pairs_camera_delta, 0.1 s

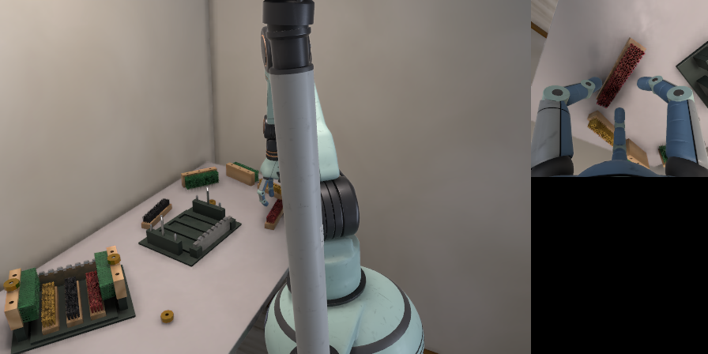R 29 72 1312, -1 90 44, -95 -14 27, 58, tips 0 -37 146, 32 19 146, -32 19 147. Base. Camera 714, 2 -90 -44

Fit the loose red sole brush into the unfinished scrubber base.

position x=+0 y=+2 z=+1 rotation rx=+0.0 ry=+0.2 rz=+0.0 grip=+1 thumb thumb_x=+0 thumb_y=+0 thumb_z=+0 index index_x=+0 index_y=+0 index_z=+0 middle middle_x=+0 middle_y=+0 middle_z=+0 | base forward=+0 left=+0 turn_left=+0.0
